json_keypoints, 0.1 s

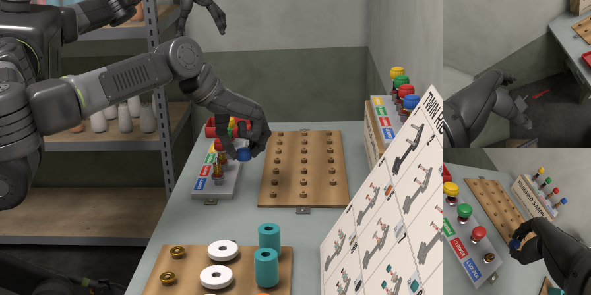R 487 -340 88, 4 0 -100, 98 21 4, 20, tips 15 30 124, 24 65 125, 6 65 125, -10 41 57, -21 41 52. L 468 252 196, 0 0 -100, -100 0 0, 96, tips 15 12 123, 21 -106 124, 4 -106 125, -13 -107 122, -28 -104 102. Base. Camera 363 -1309 508, 8 92 -39, 99 -12 -7
{"right": {"points": [482.1, -340.2, 207.8, 467.2, -344.1, 87.1, 506.1, -335.7, 88.6], "thumb": [15.4, 30.2, 123.7], "index": [23.6, 65.1, 124.9], "middle": [6.3, 65.0, 124.7], "ring": [-9.6, 41.3, 57.1], "little": [-21.4, 40.8, 51.8]}, "left": {"points": [468.4, 251.7, 316.0, 410.0, 251.5, 196.2, 526.0, 251.6, 195.8], "thumb": [15.1, 12.0, 123.1], "index": [21.1, -105.7, 124.2], "middle": [4.0, -106.2, 125.3], "ring": [-12.5, -106.9, 121.5], "little": [-28.1, -104.4, 102.2]}, "base": [0.0, 0.0, 0.000]}

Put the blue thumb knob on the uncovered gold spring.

{"right": {"points": [445.6, -324.0, 218.7, 437.1, -326.8, 98.3, 461.0, -319.0, 99.1], "thumb": [17.1, 45.3, 119.4], "index": [22.2, 56.0, 122.4], "middle": [6.1, 56.6, 121.7], "ring": [-10.6, 42.3, 56.1], "little": [-21.4, 41.8, 50.8]}, "left": {"points": [468.2, 251.9, 316.1, 409.8, 251.7, 196.3, 525.8, 251.8, 195.9]}, "base": [-0.1, -0.1, 0.000]}
